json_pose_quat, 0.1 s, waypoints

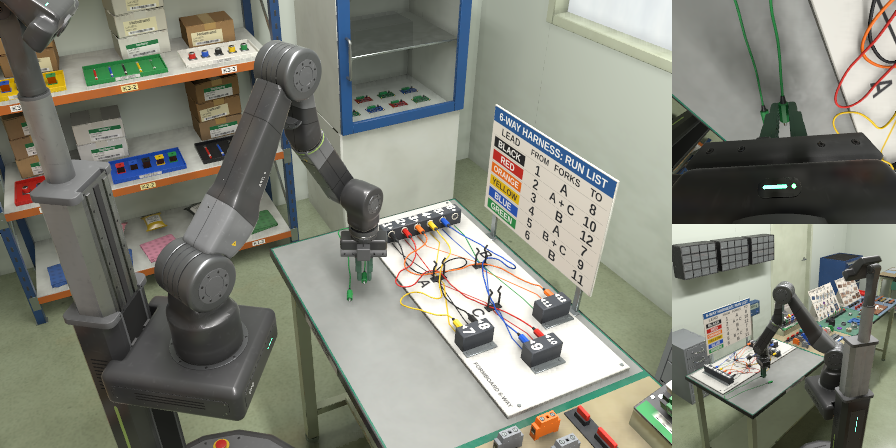R 332 337 48, 0 0 -100, 99 15 0, 13. Base. Camera 559 -887 1054, -19 80 -56, 98 21 -4
{"arm": {"position": [0.332, 0.337, 0.048], "rotation": [0.001, -0.651, -0.759, 0.000], "gripper": 0.013}, "base": [0.000, 0.000, 0.000]}

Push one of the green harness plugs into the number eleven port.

{"arm": {"position": [0.352, 0.376, 0.086], "rotation": [0.001, -0.624, -0.781, 0.000], "gripper": 0.000}, "base": [0.000, 0.000, 0.001]}
